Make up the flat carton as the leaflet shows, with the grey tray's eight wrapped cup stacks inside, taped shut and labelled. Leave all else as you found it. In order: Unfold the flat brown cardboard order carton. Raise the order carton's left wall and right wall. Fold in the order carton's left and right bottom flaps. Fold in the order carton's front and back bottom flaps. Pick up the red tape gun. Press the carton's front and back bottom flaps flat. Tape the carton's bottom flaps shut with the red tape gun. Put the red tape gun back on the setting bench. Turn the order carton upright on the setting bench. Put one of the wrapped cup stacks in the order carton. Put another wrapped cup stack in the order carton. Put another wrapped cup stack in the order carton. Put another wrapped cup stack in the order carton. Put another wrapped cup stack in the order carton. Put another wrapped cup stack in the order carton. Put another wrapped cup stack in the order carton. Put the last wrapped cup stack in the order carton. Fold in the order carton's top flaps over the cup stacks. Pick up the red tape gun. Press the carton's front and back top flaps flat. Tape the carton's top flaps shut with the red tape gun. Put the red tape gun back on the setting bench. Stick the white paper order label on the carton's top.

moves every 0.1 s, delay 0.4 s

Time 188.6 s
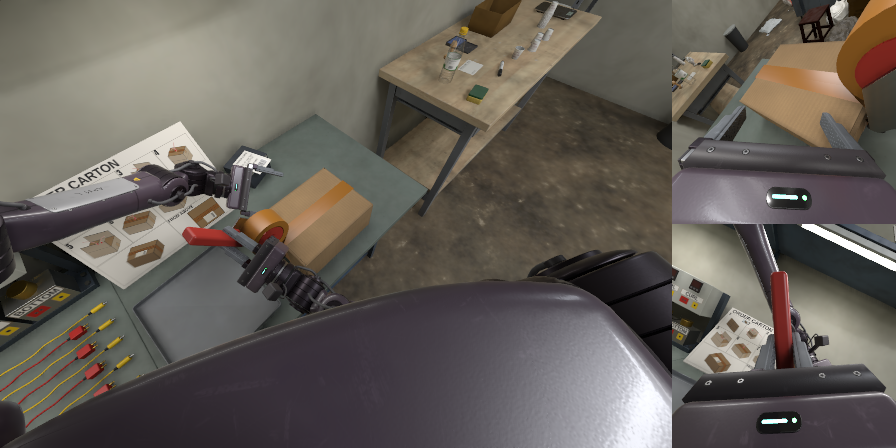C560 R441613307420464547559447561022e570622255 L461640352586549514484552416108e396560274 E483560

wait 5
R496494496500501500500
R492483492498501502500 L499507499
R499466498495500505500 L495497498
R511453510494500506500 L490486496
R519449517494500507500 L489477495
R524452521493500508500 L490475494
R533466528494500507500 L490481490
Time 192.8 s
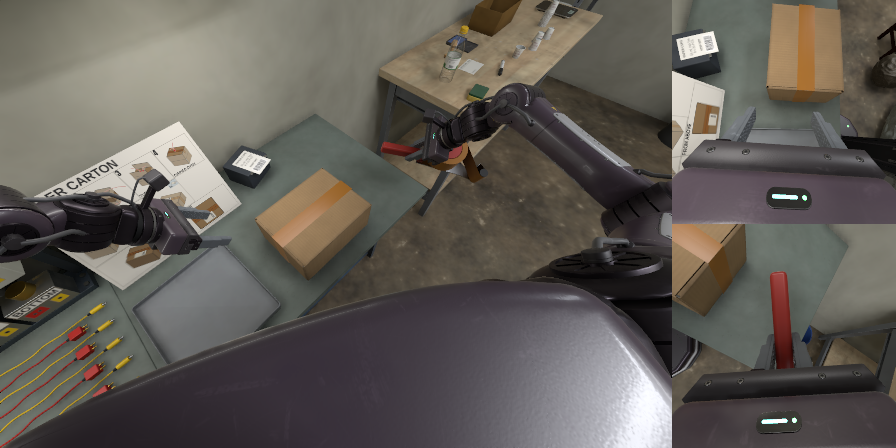C560 R555633385455581538518467593022e614573290 L435619314542581541570500429080e371543221 E483560

B501486519
B501478529
B502471537
B502465545
B503459553
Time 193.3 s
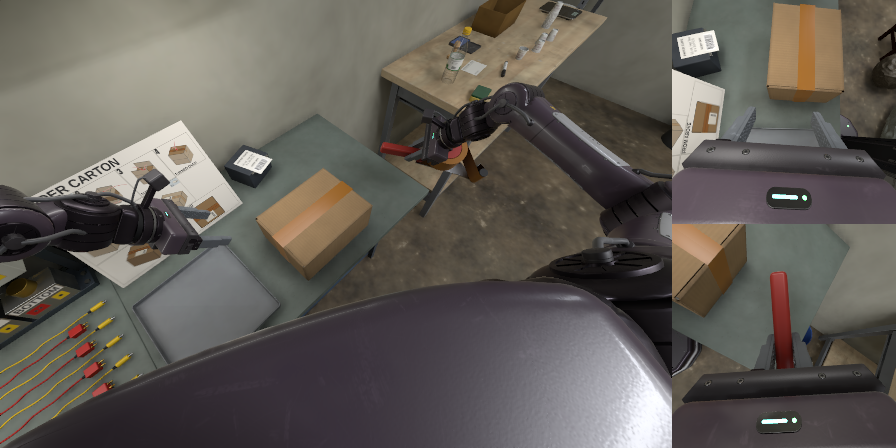C560 R555633385455581538518467593022e615573290 L435619314542581541570500429080e372543221 E483560

B504454561
B505450567
B505446571
B505443574
B506442577
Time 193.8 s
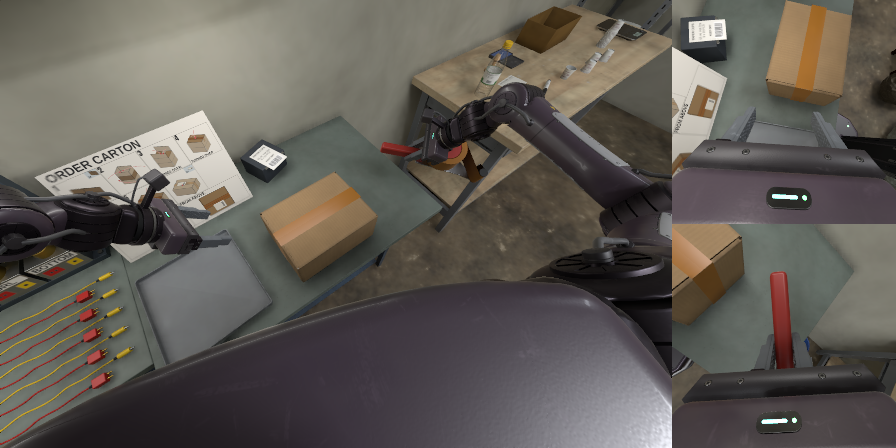C560 R555633386455581538518467593022e614573290 L435619314542581541570500429080e371543221 E483560

B506441579
B506440579
B506441578
B506443575
B505446571
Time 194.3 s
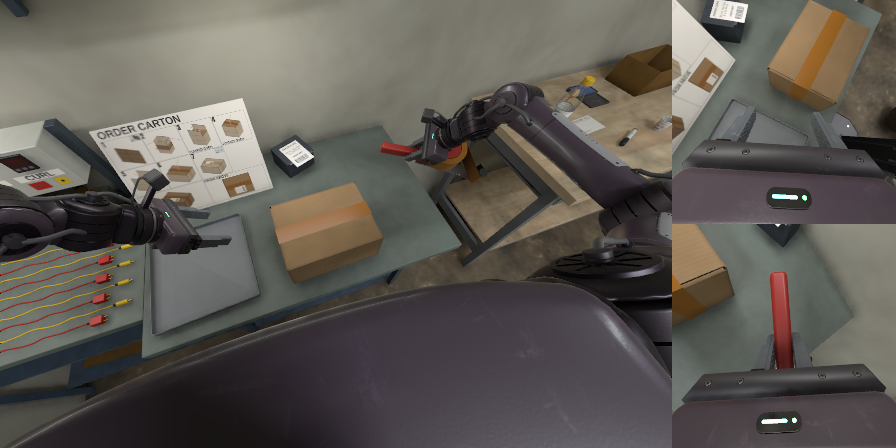C560 R555634386455581538518467593022e613573290 L435619314542581541570500429080e371543221 E483560

B505449567
B504454561
B503459555
B502465547
B502470539
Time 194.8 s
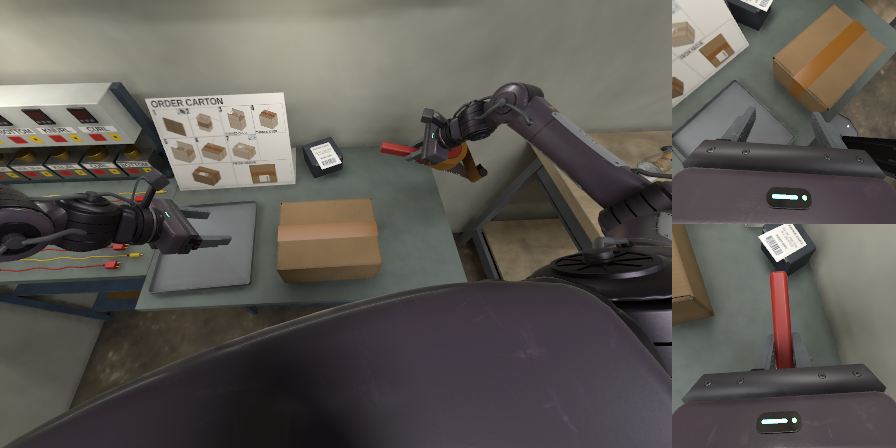C560 R555634385455581537518467593022e613573290 L434619314542581541570500429080e371543221 E483560

B502477530
B501485520
B500492510
hold
hold
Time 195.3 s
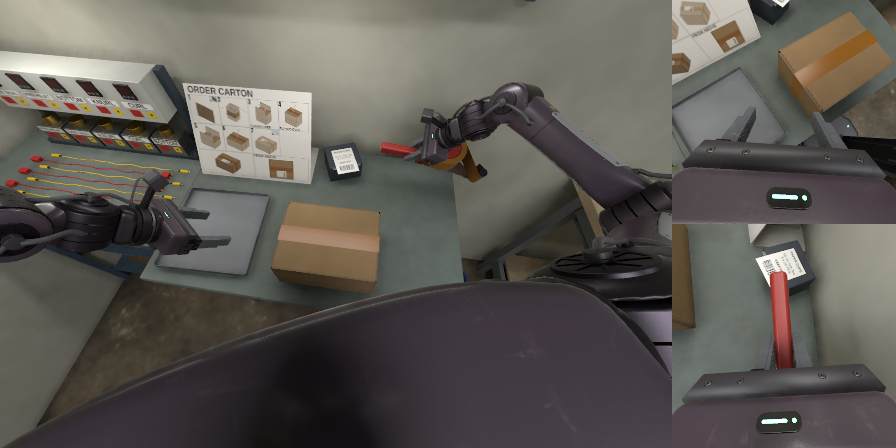C560 R554634385455581537518467593022e613573290 L434619314542581541570500429080e370543220 E483560

hold
hold
hold
hold
hold
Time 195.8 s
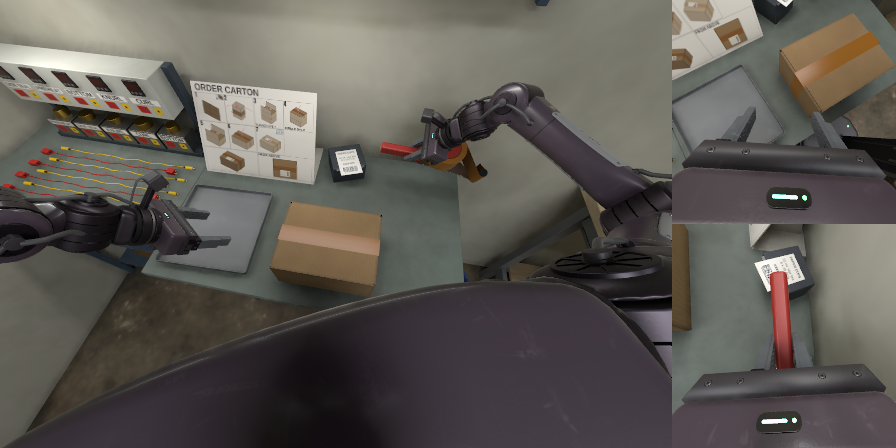C560 R555633385455581538518467593022e614573290 L435619314542581541570500429080e372543221 E483560

hold
hold
R495508500489501498500
R491521501479501497500
R487536502483500497500
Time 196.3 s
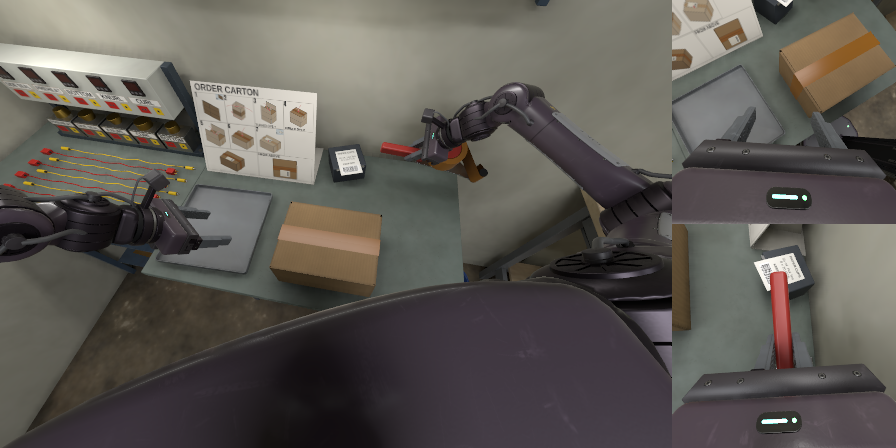C560 R555634385455581537518467593022e614573290 L435619314542581541570500429080e371543220 E483560

R490549502491500497500
R496553498492500497500
R500551495490501497500
R501545495492501497500e465503522
R501538497e473502516
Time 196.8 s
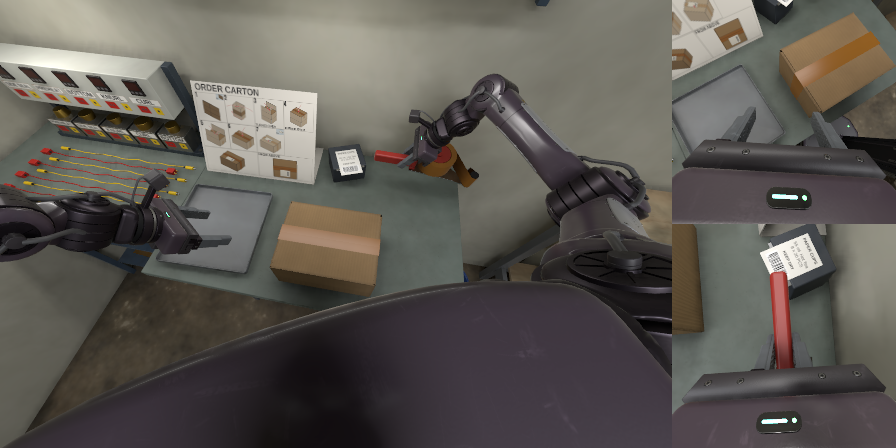C560 R551650386457589517518490598022e599580302 L435619314542581541570500429080e372543220 E483560

R501526499
R500517498500500500538
R501508498
R501502498
hold
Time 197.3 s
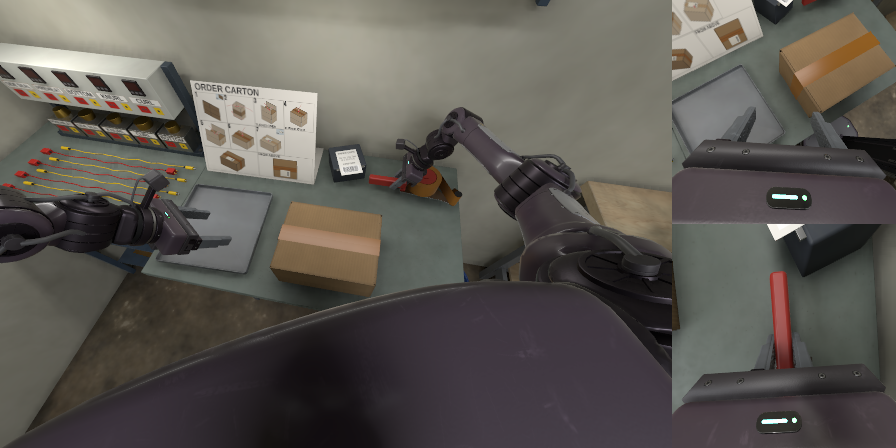C560 R551672386458591508519500598022e586583310 L435619314542581541570500429080e371543220 E483560

R500501497
hold
R500499498
hold
hold
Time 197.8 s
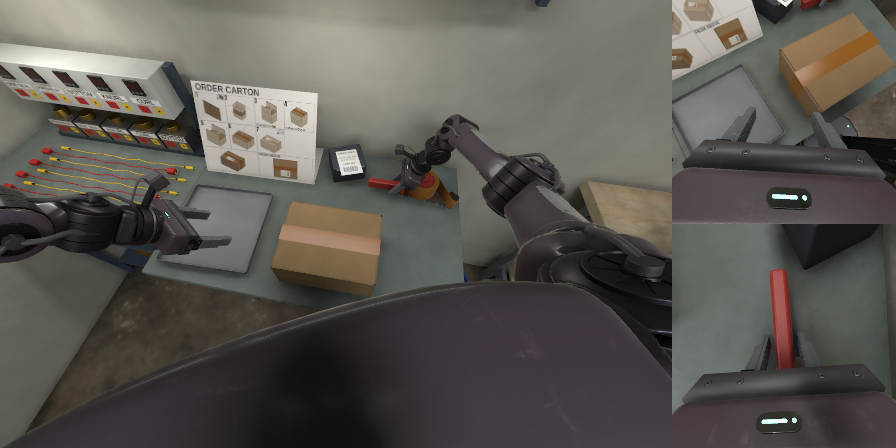C560 R551676386458590508519500598053e582584312 L435619314542581541570500429080e372543221 E483560

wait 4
R500498496
hold
hold
hold
R506488497500500500484
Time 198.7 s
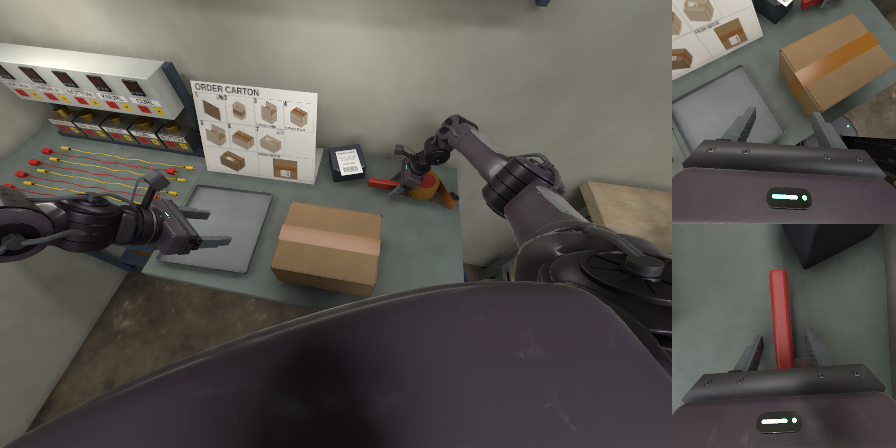C560 R551676386458591508519500598060e582584312 L435619314542581541570500429080e372543220 E483560

R511475495
R514465494502500499500
R511461493504499498500
R497467493508498495500
R480475493513497493500e520505480
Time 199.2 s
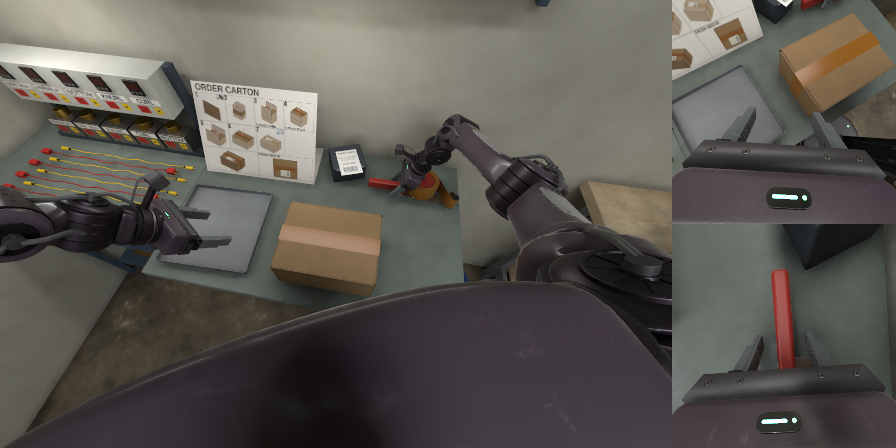C560 R553673385458591508519500598060e588583310 L435619314542581541570500429080e372543220 E483560

R467477494517496491500
R458476494521495488500
R452474492524494487500
R450473491525493487500
R451475492525494487500
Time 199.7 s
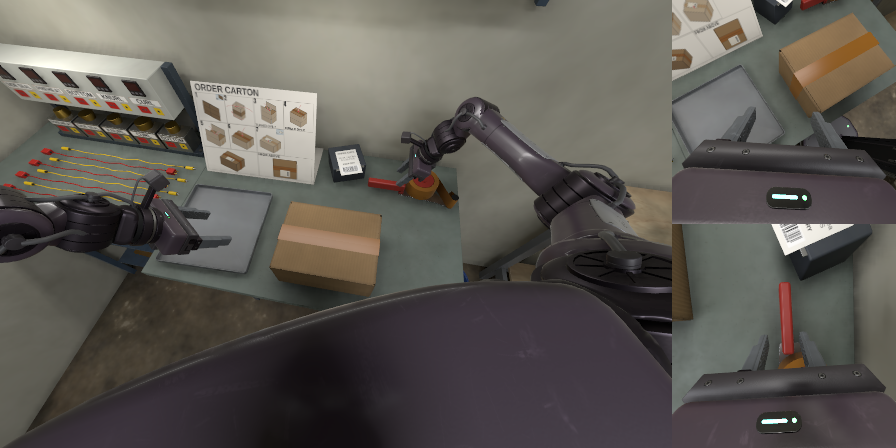C560 R550656383466592521515483597044e602582299 L435619314542581541570500429080e371543221 E483560

R454478494523494488500
R464489499518496490500
R478508506511498494500
R490522511505499498500
R497524512
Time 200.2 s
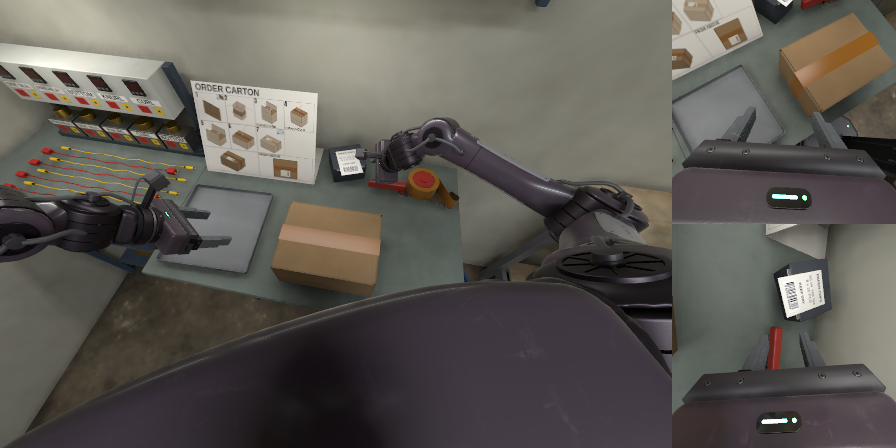C560 R525643379484580558495441580044e601585298 L435619314542581541570500429080e372543221 E483560

R500518509
R500508503
R501501500
hold
hold
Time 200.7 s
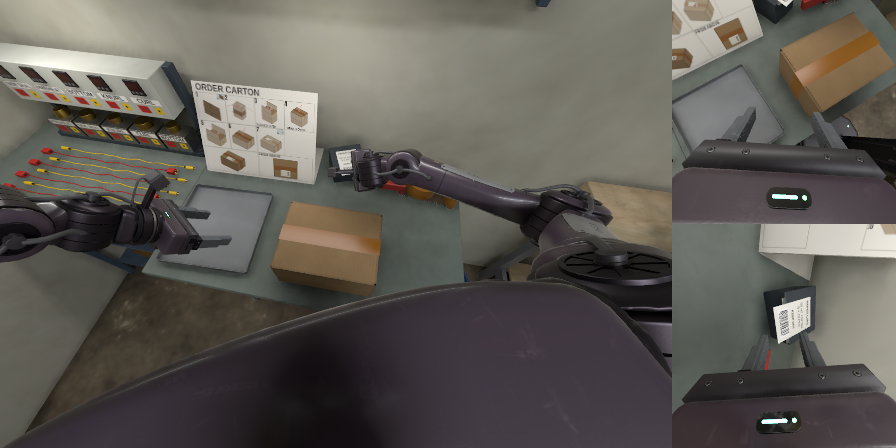C560 R516649383488572568487431571044e596589300 L435619314542581541570500429080e372543221 E483560

hold
hold
R501500500
R502500500
R501500500
hold
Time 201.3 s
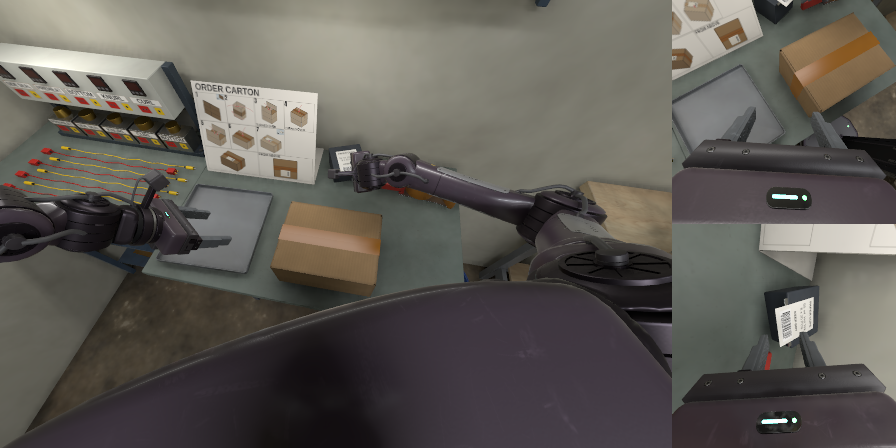C560 R516651384487572568487430571044e596589300 L435619314542581541570500429080e372543221 E483560

hold
R499507507
R498514515500499499500
R497516516
R498513514501500500460
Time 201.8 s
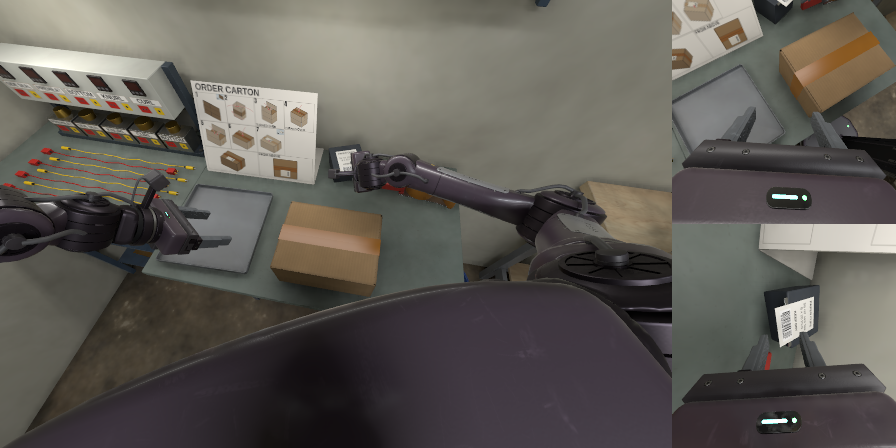C560 R516651385487572568487431571044e596589300 L435619314542581541570500429080e372543221 E483560

R498511509501500500460
R499507507500500500460
R500503503
R500500501
R500498500500500501470
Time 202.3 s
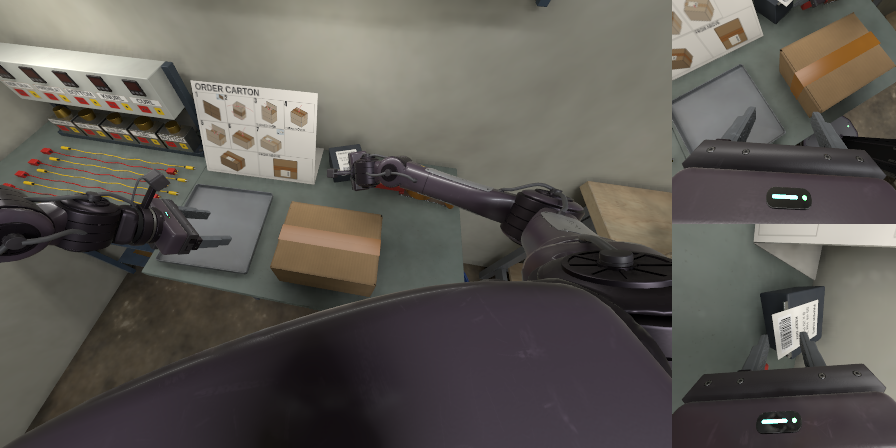C560 R515659392487572569486430570044e590592302 L435619314542581541570500429080e372543221 E483560

R500496501
R501498502
R501503500
R501504499
R501506497498500499500
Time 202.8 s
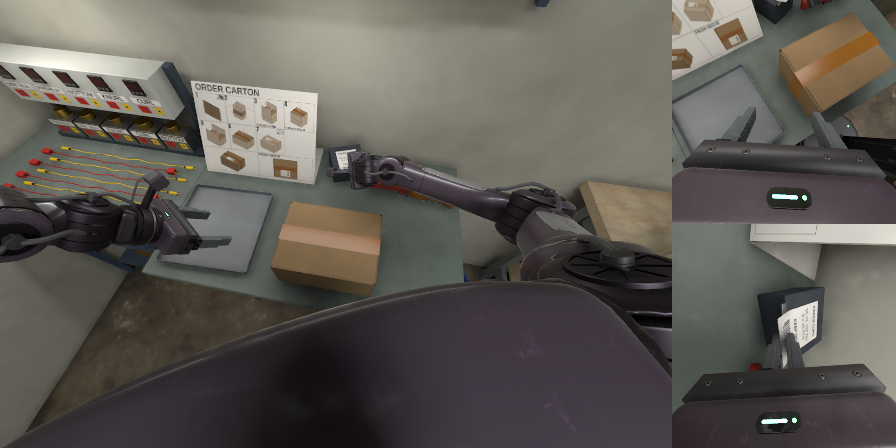C560 R514658395487571569487429570004e589592304 L435619314542581542570500429080e372543222 E483560

hold
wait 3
R500504503
R499500509
R499496512
R498491514
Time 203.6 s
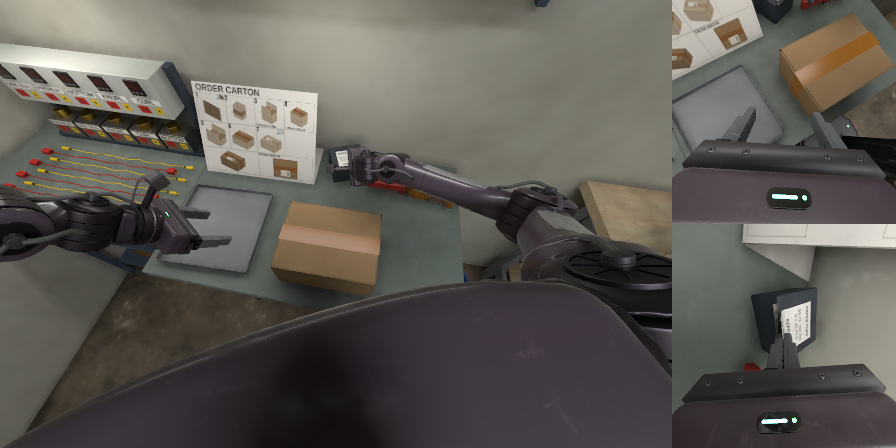C560 R514657396486570570487429569000e589591304 L435619314542581541570500429080e372543222 E483560

R499487507
R501483501
R501482498
R501483499e499494505
R501484500
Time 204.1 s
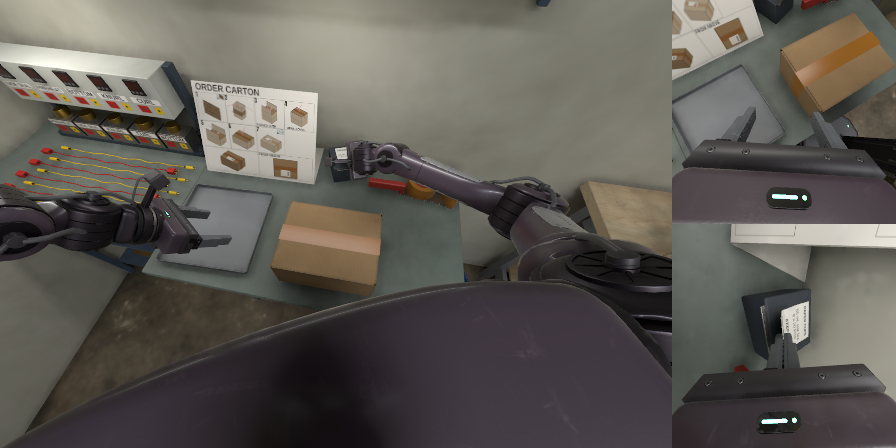C560 R513653400487572568486431571000e586591305 L435620314542581541570500429080e372543220 E483560

R501484500
R501483498
R501481495
R502478492
R502475490
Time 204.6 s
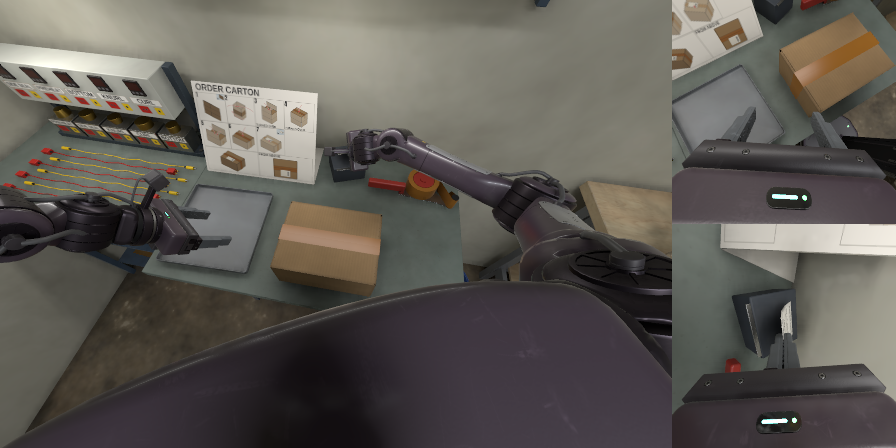C560 R513645400487572568487430571000e587588307 L435619314542581541570500429080e372543221 E483560

R502472488
R501471485500498500500 L502500499500501500460
R499476476502494501500 L506501500500505499460
R497482465503488503500 L511503500501510498460
R493488454504483505500 L516505500502514497500
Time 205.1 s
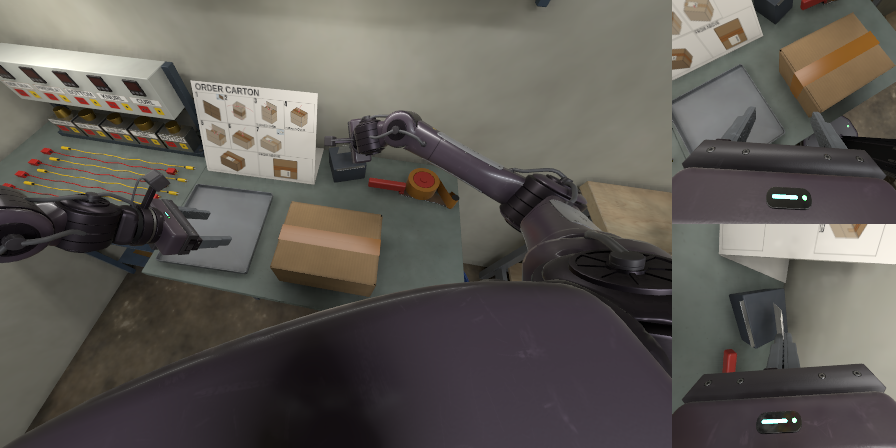C560 R514632396487572568487430570000e590587306 L435619314542581541570500429080e372543221 E483560

R491492446505479506500 L519506499502517496500
R489494443506477506500 L520506499501518496460
R488493442506476506500 L519506499501518496472
R489495443506477506500 L518506500501518495500
R490497444506478506500 L517506500501518495500
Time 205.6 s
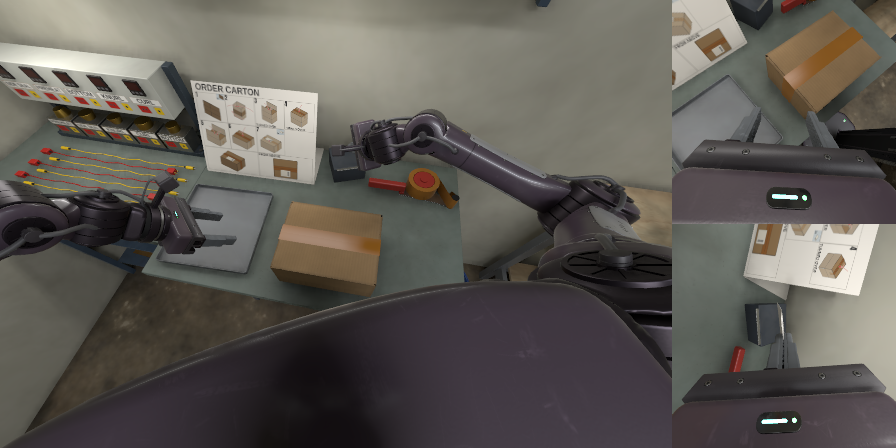C560 R511623376466566567474425561000e606580296 L441622314554578533554498416050e372543227 E483560

R490501446505478506500 L517505499502517496500e509497528
R491504448505479505500 L516505499502516496500
R492506448505480505500 L515505498501516497500
R491506447505480505500 L515506498501516497500
R492507448505480504500 L515506498501515496500
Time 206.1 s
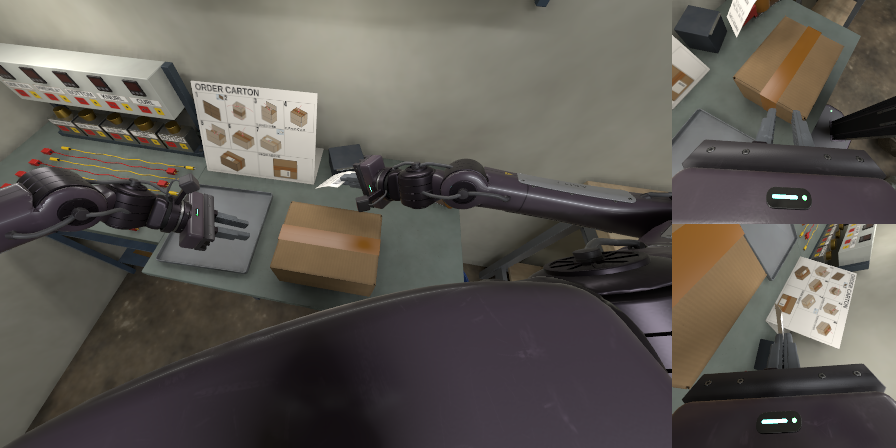C560 R505621345433554551461416538000e621564283 L451625315568572513522497402022e375543241 E483560

R492507449504480504500 L515505499501515496500
R494506456504483504500 L512504499501513497500
R495504466503487503500 L509503499501510498500
R497501480 L505502498501505499500
R499500492500498500500
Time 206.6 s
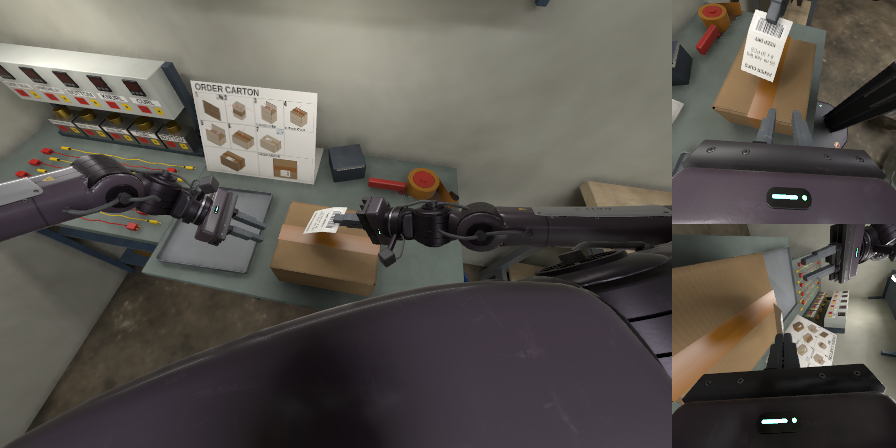C560 R500625317414544526459410515000e624557279 L460628315574567493491499400022e381543255 E483560

L499499498500500500500
hold
hold
hold
hold
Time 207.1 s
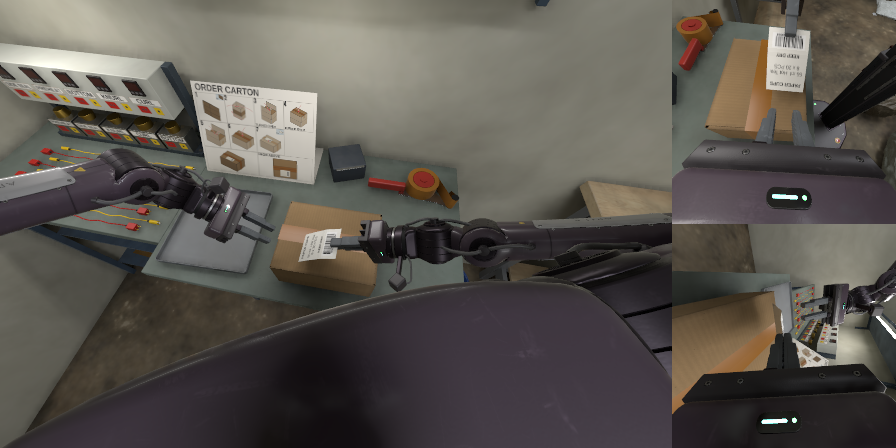C560 R499626307410541517460409507000e624557278 L462629314574566486482500402022e384543260 E483560

hold
R499500498
hold
hold
R500499499
hold
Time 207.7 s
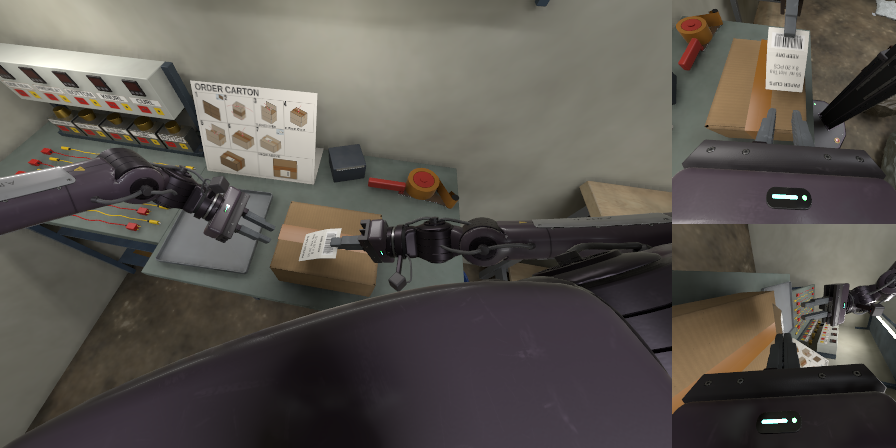C560 R499626307410541517460409507000e624558278 L462629314574566486482500402022e384543260 E483560

R500503499500500498500 L505502498
R500509499499500495500 L514508496
R500513500499500493500 L520511495
R501514499499500494500 L519510495
R503513499499500496500 L516508496
R505513498 L514508496
R505512497 L513508495
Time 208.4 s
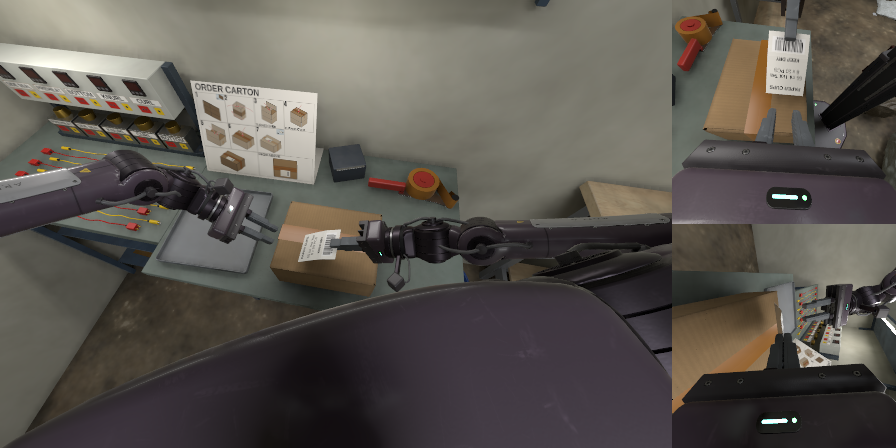C560 R499629308413546516455411508000e623560279 L466632314574566486482500402022e385546262 E483560

R506511497 L513508496e506505508
R506511498 L514509496e507504510
R505511498 L514510496
R505511498 L513510497
R504512498 L511511497
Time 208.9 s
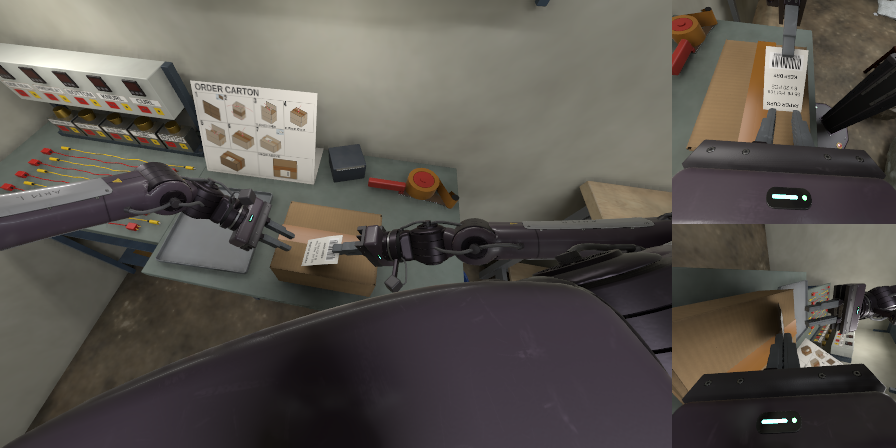C560 R501636307415550516451413509000e623562278 L475637312574566486482500402022e387549265 E483560

R502510498 L509511497
R502508498 L507511497
R501505498501500500512 L505512498
L502511498
R500500499500500500500 L501508498
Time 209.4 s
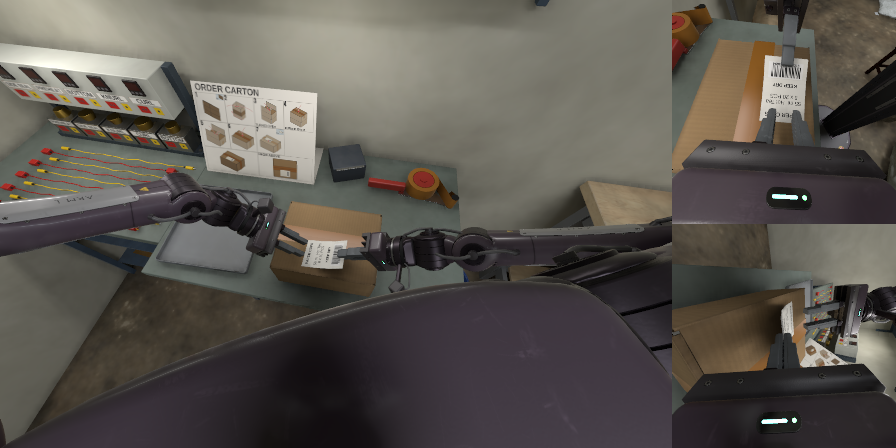C560 R503643307415550516451413509000e622565278 L482643311574566486482500402022e391553269 E483560

hold
hold
hold
L498506498
hold
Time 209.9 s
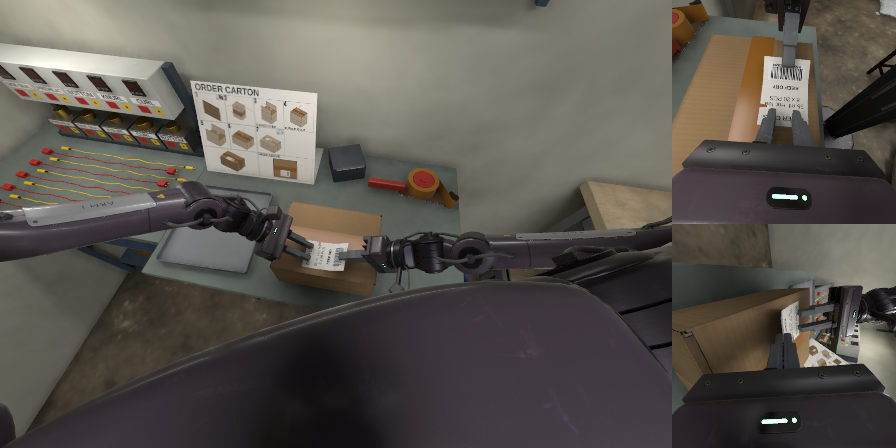C560 R504645307415550516451413509001e622566278 L484647311575565486482500402022e392556271 E483560

R499499499
hold
hold
hold
hold
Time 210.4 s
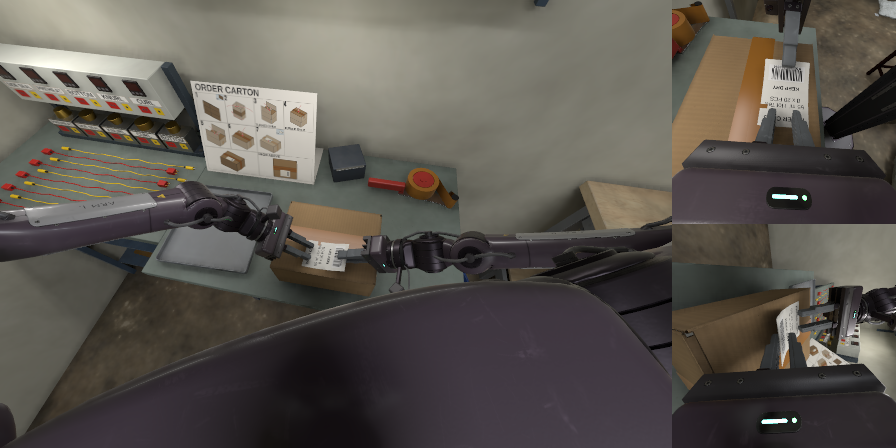C560 R504645307415550516451413509012e622566278 L484647311575565486482500402022e392556271 E483560

R499499500
hold
R499499499
hold
hold
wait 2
